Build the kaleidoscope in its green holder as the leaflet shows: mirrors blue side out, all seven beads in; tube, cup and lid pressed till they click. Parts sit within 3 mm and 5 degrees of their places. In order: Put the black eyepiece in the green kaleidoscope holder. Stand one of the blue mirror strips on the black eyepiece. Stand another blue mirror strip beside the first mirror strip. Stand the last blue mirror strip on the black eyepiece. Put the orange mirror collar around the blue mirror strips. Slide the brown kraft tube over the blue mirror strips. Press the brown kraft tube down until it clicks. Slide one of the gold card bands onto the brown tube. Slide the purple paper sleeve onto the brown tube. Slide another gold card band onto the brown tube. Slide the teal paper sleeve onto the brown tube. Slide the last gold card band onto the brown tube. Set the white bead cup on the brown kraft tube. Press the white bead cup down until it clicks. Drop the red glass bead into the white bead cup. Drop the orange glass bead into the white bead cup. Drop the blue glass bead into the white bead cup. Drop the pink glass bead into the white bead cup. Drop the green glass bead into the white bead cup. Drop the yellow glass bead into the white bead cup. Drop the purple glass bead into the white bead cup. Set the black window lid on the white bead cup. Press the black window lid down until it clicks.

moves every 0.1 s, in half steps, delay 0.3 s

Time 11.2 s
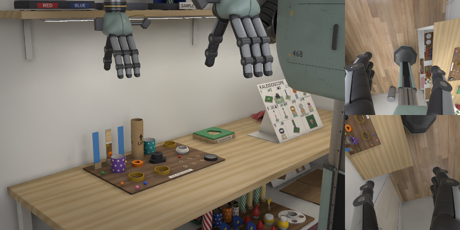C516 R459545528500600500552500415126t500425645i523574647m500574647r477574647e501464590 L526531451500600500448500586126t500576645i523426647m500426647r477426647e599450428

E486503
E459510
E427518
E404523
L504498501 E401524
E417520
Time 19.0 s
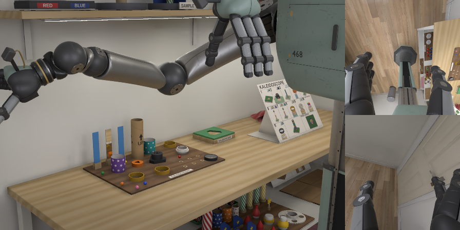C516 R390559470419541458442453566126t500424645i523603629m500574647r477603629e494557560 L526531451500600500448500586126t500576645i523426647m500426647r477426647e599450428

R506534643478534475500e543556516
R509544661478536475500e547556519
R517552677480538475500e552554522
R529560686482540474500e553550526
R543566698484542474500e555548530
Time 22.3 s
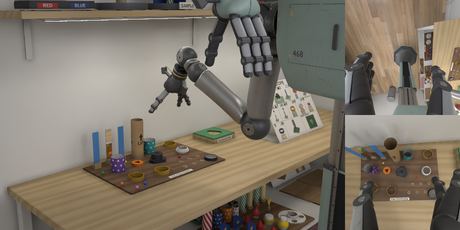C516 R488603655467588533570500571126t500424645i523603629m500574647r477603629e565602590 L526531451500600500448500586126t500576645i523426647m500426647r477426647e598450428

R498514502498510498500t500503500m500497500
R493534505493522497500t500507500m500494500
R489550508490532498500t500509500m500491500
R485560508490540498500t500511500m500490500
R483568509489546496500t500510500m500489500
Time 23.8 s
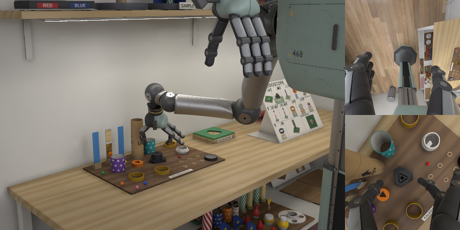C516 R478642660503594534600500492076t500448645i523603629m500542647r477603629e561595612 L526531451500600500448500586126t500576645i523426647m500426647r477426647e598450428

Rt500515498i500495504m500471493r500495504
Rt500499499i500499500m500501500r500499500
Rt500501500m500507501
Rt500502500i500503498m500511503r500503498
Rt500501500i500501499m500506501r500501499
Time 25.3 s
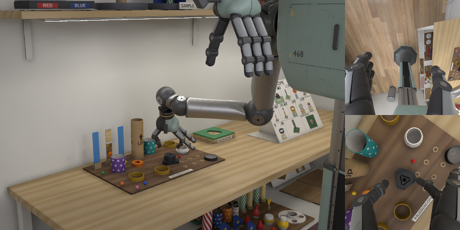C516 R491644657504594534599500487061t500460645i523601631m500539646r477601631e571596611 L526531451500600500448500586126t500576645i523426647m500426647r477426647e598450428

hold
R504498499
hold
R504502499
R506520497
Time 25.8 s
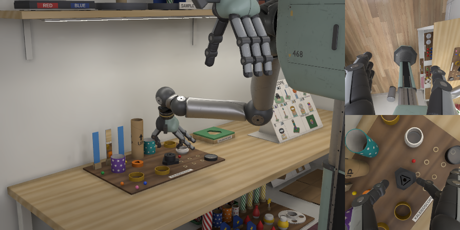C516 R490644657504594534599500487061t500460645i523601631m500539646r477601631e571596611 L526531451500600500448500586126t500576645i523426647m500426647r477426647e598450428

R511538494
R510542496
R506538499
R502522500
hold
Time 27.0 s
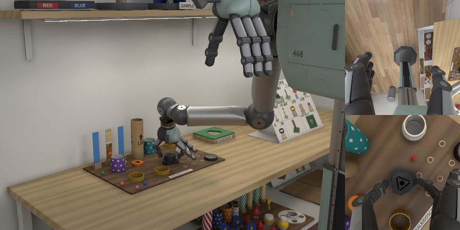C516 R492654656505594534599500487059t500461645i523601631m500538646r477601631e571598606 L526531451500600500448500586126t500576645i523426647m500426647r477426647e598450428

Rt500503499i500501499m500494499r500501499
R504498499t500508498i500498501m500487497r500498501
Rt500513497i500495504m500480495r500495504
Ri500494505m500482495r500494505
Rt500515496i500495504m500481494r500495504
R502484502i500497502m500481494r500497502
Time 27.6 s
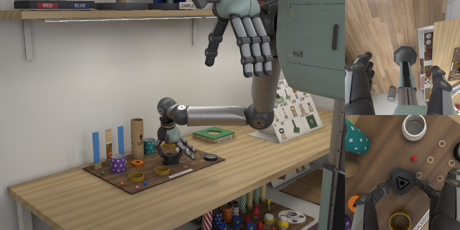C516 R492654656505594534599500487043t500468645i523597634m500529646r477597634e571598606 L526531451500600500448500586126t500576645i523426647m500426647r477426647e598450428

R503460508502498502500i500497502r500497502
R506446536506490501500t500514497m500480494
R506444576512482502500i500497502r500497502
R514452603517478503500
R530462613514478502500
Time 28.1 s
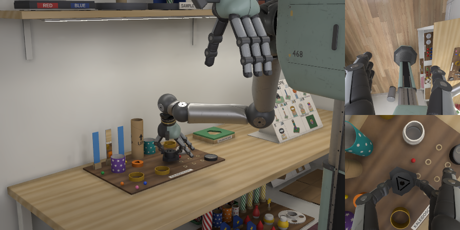C516 R492649658503594535599500489041t500469645i523590639m500528646r477590639e572597607 L526531451500600500448500586126t500576645i523426647m500426647r477426647e598450428

R546472614508482501500
R561486606500488500500e481510479
R576498601496494499500
R584502598494496499500
R586502598491496497500
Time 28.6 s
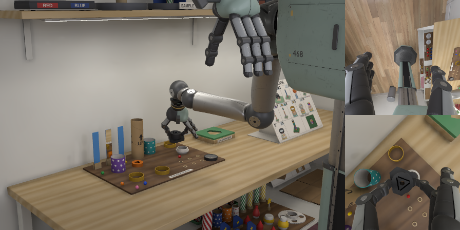C516 R499639687495590543600502508041t500469645i523587641m500528646r477587641e571597607 L526531451500600500448500586126t500576645i523426647m500426647r477426647e598450428

R585504594490496498500
R586504596491496497500
R586504598491496497500
R586502596491496497500
R586502596491496497500
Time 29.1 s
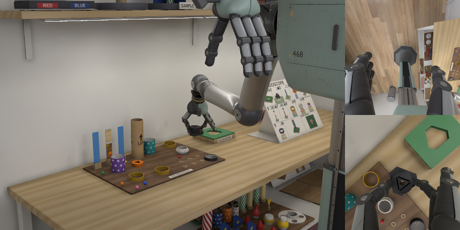C516 R522640714494594535599501512041t500469645i523587641m500528646r477587641e562596610 L526531451500600500448500586126t500576645i523426647m500426647r477426647e598450428

R574508584491496497500
R552516559493498497500
R533516533
R516506512
hold
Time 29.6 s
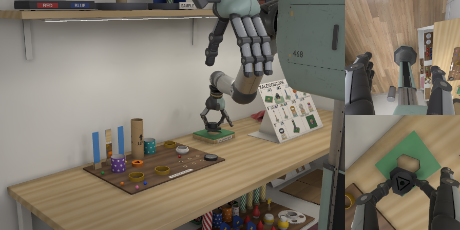C516 R543643739495596526599501517041t500469645i523587641m500528646r477587641e560581633 L526531452500600500448500586126t500576645i523426647m500426647r477426647e598450428

R502496500
hold
hold
hold
hold
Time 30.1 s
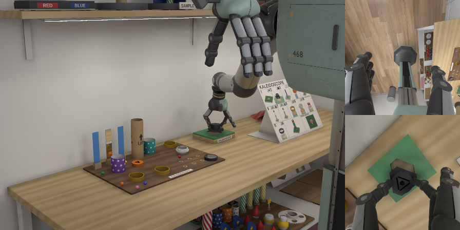C516 R545645741496597526599500516041t500469645i523587641m500528646r477587641e561576638 L526531451500600500448500586126t500576645i523426647m500426647r477426647e598450428

hold
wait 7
R500502512
R495506523498498500500
R495510521
R498512514
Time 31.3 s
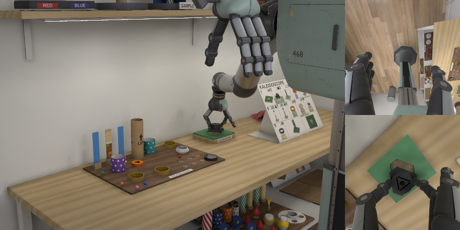C516 R545645741496597526599500516041t500469645i523587641m500528646r477587641e561576638 L526531451500600500448500586126t500576645i523426647m500426647r477426647e598450428

R501510506
R502504500
R502500500
R502500502
R502502502504500499500
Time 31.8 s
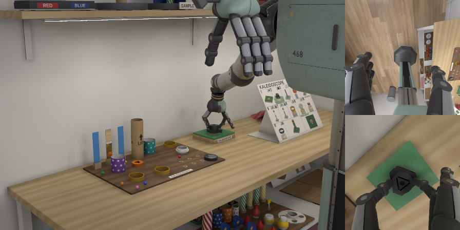C516 R544649746495597525599500517041t500469645i523587641m500528646r477587641e560567646 L526531452500600500448500586126t500576645i523426647m500426647r477426647e598450428

R504504497508500501500
R503504493510500502500e512536476
R501504494509500503500
R503504495506500501500
R504504497506500501500
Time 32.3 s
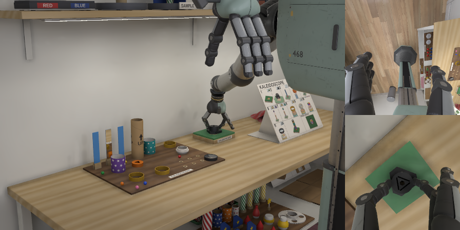C516 R544650747496596528599500517041t500469645i523587641m500528646r477587641e560568645 L526531452500600500448500586126t500576645i523426647m500426647r477426647e598450428

R502502498
hold
hold
hold
hold
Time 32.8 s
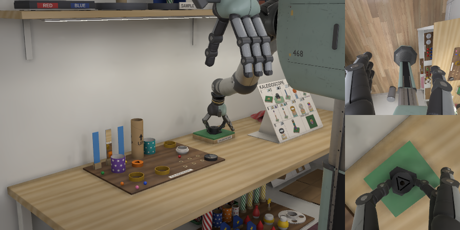C516 R544651746495594533599500517041t500469645i523587641m500528646r477587641e562573641 L526531451500600500448500586126t500576645i523426647m500426647r477426647e598450427

Rt500507499m500490498
Rt500501500m500499500
Rt500499500m500501500
hold
Rt500499500m500501500
Rt500499500
Rt500495500i500501499m500505500r500501499
Rt500490500i500508494m500509500r500508494
Rt500491500i500511492m500508500r500511492
Rt500495500i500510492m500505500r500510492
Ri500509493r500509493
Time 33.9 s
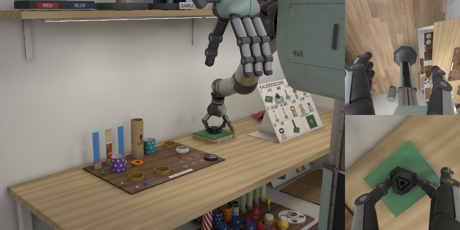C516 R544651746495594533599500517049t500465645i523587641m500533647r477587641e562573640 L526531451500600500448500586126t500576645i523426647m500426647r477426647e598450428

hold
R502492500i500504496r500504496
R504478499
R504468499i500501499r500501499
R502466498i500504496r500504496
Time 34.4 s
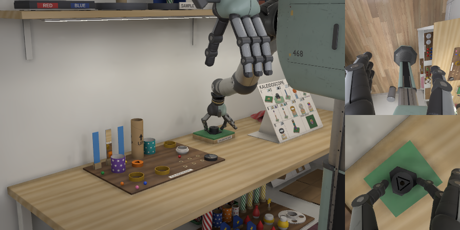C516 R544651746495594533599500517062t500459645i523602630m500539647r477602630e562573640 L526531451500600500448500586126t500576645i523426647m500426647r477426647e598450427

R502474498i500504496r500504496
hold
R502496500i500502498r500502498
hold
Ri500502498r500502498
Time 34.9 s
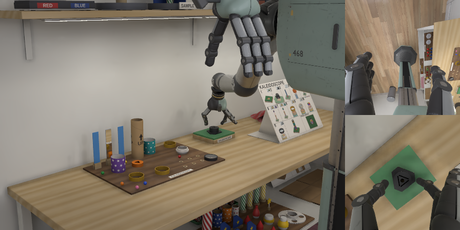C516 R544644746495594533599499517062t500459645i523600632m500539647r477600632e562575639 L526531451500600500448500586126t500576645i523426647m500426647r477426647e598450427

R502484498
R502460498
R492452489499490496500
R479462479498472490500i500503498r500503498
R469476470498460486500
R467484467498458484500i500504496r500504496
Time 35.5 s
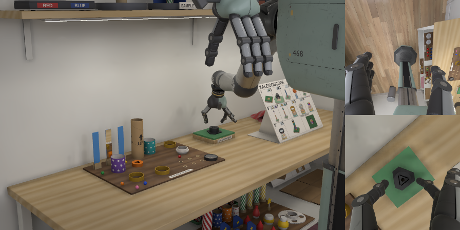C516 R544640746495594533599500517062t500459645i523598633m500539647r477598633e562576638 L526531452500600500448500586126t500576645i523426647m500426647r477426647e598450427

R467486467498458484500i500503497r500503497
R467486469498458486500
R467488469498458486500
R467488469498458486500
R469488470498460488500
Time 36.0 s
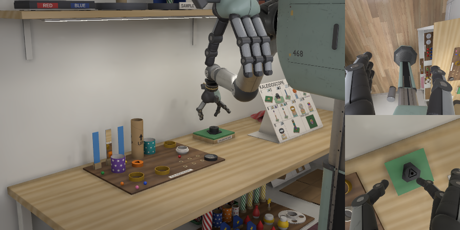C516 R536634739496595530586488549062t500459645i523601630m500539647r477601630e562580634 L526531451500600500448500586126t500576645i523426647m500426647r477426647e598450428

R476488475499468492500
R485492484499480494500
hold
R502498498
hold
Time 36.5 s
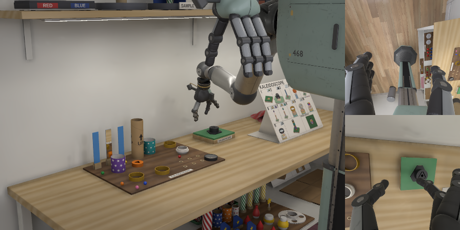C516 R526631731496596528561480577062t500459645i523602629m500539647r477602629e560582632 L526531451500600500448500586126t500576645i523426647m500426647r477426647e598450428

hold
R504494499 L504494499
R502482500500498500500e501482506 L504482499e499484504
R502468500e503466506 L504470499e498470502
R502466500e501464504 L504468499e496468501
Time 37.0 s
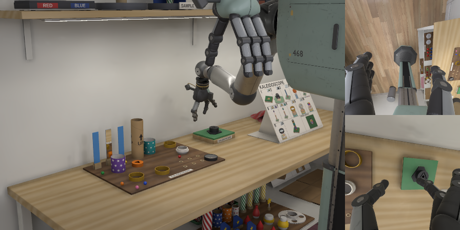C516 R526630730497596527558479579062t500459645i523602629m500539647r477602629e560582632 L526531451500600500448500586126t500576645i523426647m500426647r477426647e598450427

R504482499e500480502 L504482497e496482501
hold
hold
hold
hold
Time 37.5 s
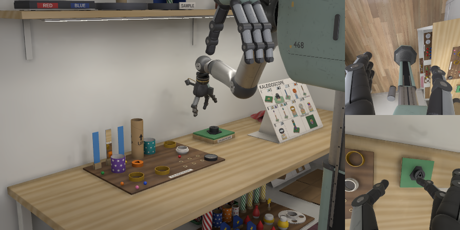C516 R526625730497596527557479580062t500459645i523602629m500539647r477602629e560576632 L526525451500600500448500586126t500576645i523426647m500426647r477426647e598444428

hold
B505500500
L504498499 B516499501
B527497502
B529497502
B521498501
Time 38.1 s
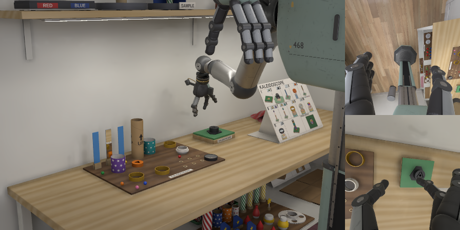C516 R525625730496596527557480580062t500459645i523602629m500539647r477602629e559576632 L526525451500600500448500586126t500576645i523426647m500426647r477426647e598444427

hold
hold
hold
hold
hold
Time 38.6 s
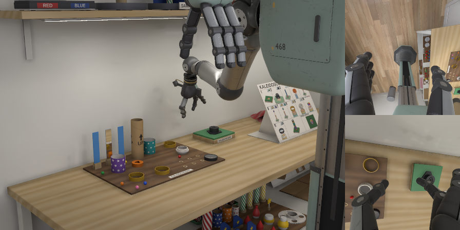C516 R511625723497596528556478580062t500459645i523602629m500539647r477602629e548576627 L512526444501600500448500585126t500576645i523426647m500426647r477426647e588444422

hold
hold
hold
hold
hold
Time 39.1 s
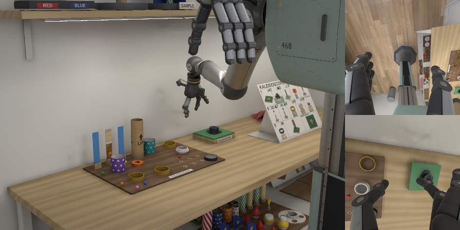C516 R515625725496596527557479580062t500459645i523602629m500539647r477602629e549576627 L516525446500600500448500585126t500576645i523426647m500426647r477426647e589444423

R504498499 L506498499
Re493504493
Re486508488
hold
Re489504492
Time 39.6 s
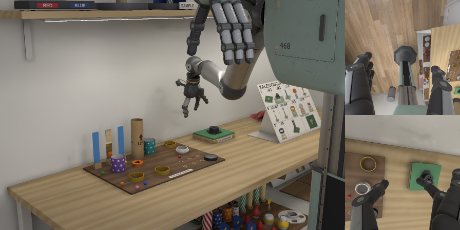C516 R515625725496596527557480580062t500459645i523602629m500539647r477602629e549576627 L516525446499600500448500585126t500576645i523426647m500426647r477426647e589444423

Re484504490 L506498501
R504498499
Re486500498
hold
R500498498t500501500m500499500e482496499
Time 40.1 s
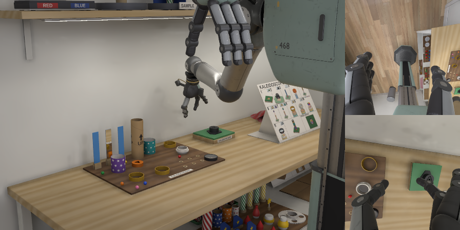C516 R514625724496596527557480580062t500459645i523602629m500539647r477602629e546578624 L516525446500600500448500585126t500576645i523426647m500426647r477426647e589444423

R494488489499490494500t500505500m500495500e488496500
R482474474496478488500t500508500m500492500
R469460458491466483500t500511500m500489500
R459448443487454480500t500512500m500488500
R454442436485448478500t500512500m500488500
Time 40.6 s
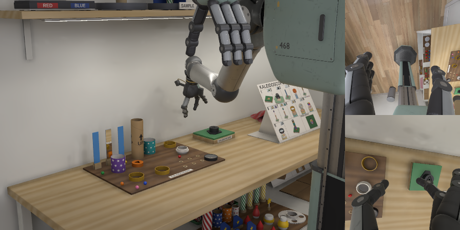C516 R513624723497596527553479582060t500460645i523602629m500538647r477602629e542577623 L516525446500600500448500585126t500576645i523426647m500426647r477426647e589444423

R452442434483444478500t500503500m500498500
R451446432483444482500t500506499i500499501m500492498r500499501
R451450427484442488500t500502500i500501500m500498500r500501500
R459464429489450494500t500505500m500496500
R470478438494458499500t500502500m500498500
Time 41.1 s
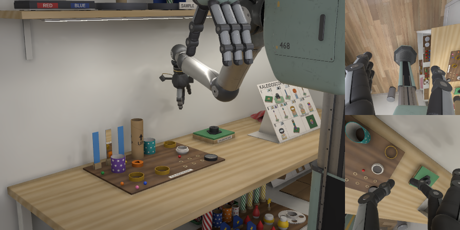C516 R502611709506599516511483598032t500474645i523602629m500523647r477602629e542577624 L516525446500600500448500585126t500576645i523426647m500426647r477426647e589444423

R475486441498462502500t500501500m500501500e493522469
R471494429503456506500t500502500m500499500e503532455
R468502410506448511500t500505499i500500499m500493498r500500499e505544428
R467512400513446516500t500501500i500501499m500501500r500501499
R469522400517446520500t500502500m500498500
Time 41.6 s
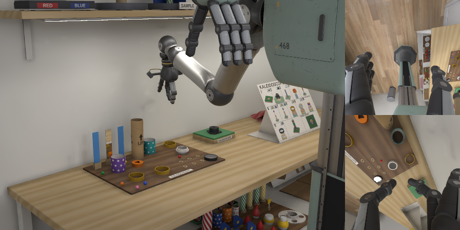C516 R491603690505599512465491593025t500477645i523601630m500520646r477601630e537580618 L516525446500600500448500585126t500576645i523426647m500426647r477426647e589444423

R470524407518446515500t500500501m500502501
R468522420520446509500i500504496r500504496
R466520434518444501500
R464516449518444495500
R464510463513444490500
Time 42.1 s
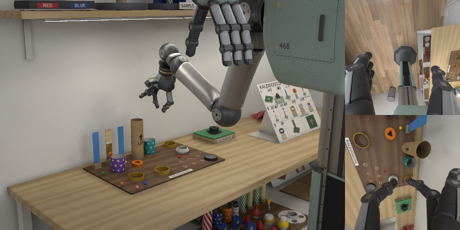C516 R481607665483596522427473563021t500480645i523600632m500518646r477600632e542593592 L516525446500600500448500585126t500576645i523426647m500426647r477426647e589444423

R461508469510444486500
R460504478509444482500
R461502486507442481500
R462500490505442479500
R462502491505444479500
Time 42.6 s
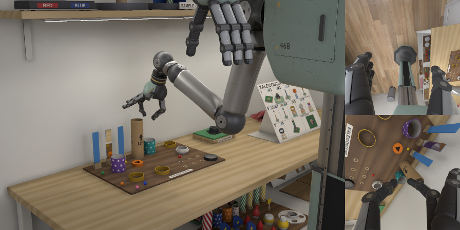C516 R470611652475594524405472512021t500479645i523600632m500518646r477600632e542595582 L516525446500600500448500585126t500576645i523426647m500426647r477426647e589444423

R462500491505444481500
R462498491504442483500
R462500490502442484500
R462500490502444484500
R462500490500442484500
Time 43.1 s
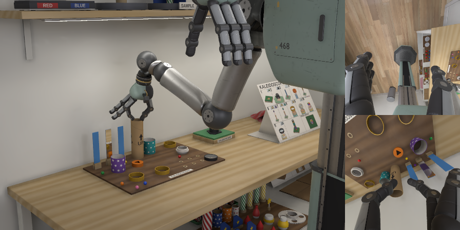C516 R458612648482597518410491457021t500479645i523600632m500518646r477600632e531591586 L516525446500600500448500585126t500576645i523426647m500426647r477426647e589444423

R462500491498442486500
R462500491498442488500
R462500490498440488500
R462500490498440488500
R460500490496440488500
